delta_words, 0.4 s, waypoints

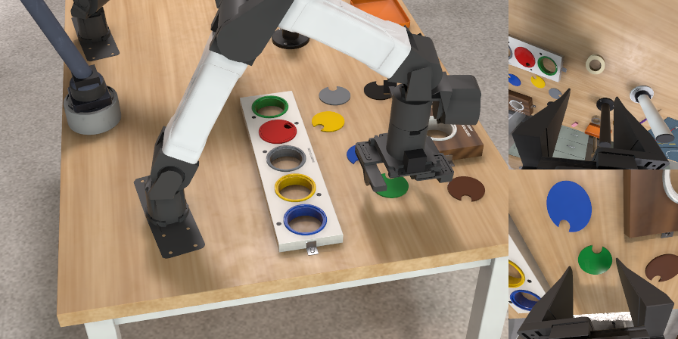R 181 865 987, -4 100 0, 98 4 19, 75. L -109 715 1342, 15 99 -6, -30 11 95, 75. Camera 889, -3 65 76, 100 5 0

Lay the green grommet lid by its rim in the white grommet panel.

R right 3 down 1 tipright 1 close 1 L tipaway 0
